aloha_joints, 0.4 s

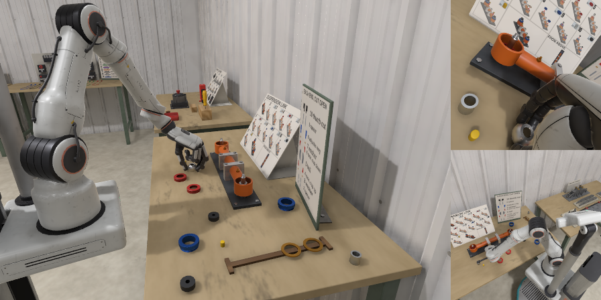R joints -48 23 120 -73 46 106, 495 310 21, -1 -1 -100, 93 -36 -1, 32, tips 22 40 176, 34 94 178, 9 92 178, -14 57 87, -30 57 78. Torso joints 529. Base. Camera 201 -772 549, 36 85 -38, 92 -40 -3
[-0.837, 0.410, 2.088, -1.272, 0.811, 1.853, 0.23, 0.022, 0.040, 0.176, 0.034, 0.094, 0.178, 0.009, 0.092, 0.178, -0.014, 0.057, 0.087, -0.030, 0.057, 0.078, 0.529, 0.000, 0.000, 0.000]

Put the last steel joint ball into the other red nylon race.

[-0.837, 0.388, 2.088, -1.251, 0.824, 1.818, 0.12, 0.022, 0.056, 0.172, 0.033, 0.085, 0.176, 0.009, 0.084, 0.175, -0.014, 0.058, 0.081, -0.030, 0.058, 0.074, 0.529, 0.000, 0.000, 0.000]
